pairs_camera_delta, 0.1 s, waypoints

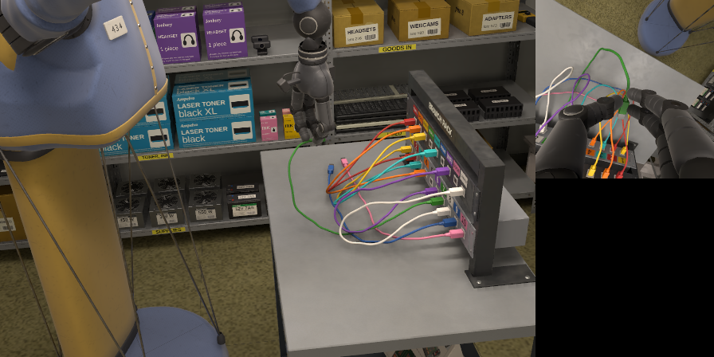R 103 -99 1400, 6 83 56, -46 -48 75, 5, tips 0 -15 176, 15 12 177, -15 15 178. Base. Camera 802, -7 -87 -49

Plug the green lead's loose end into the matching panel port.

position x=+113 y=-17 z=-19 rotation rx=+1.2 ry=+7.2 rz=+4.8 grip=-5 thumb thumb_x=+0 thumb_y=+11 thumb_z=-4 index index_x=+0 index_y=-7 index_z=-3 middle middle_x=+0 middle_y=-10 middle_z=-4 | base forward=+0 left=+0 turn_left=+0.0
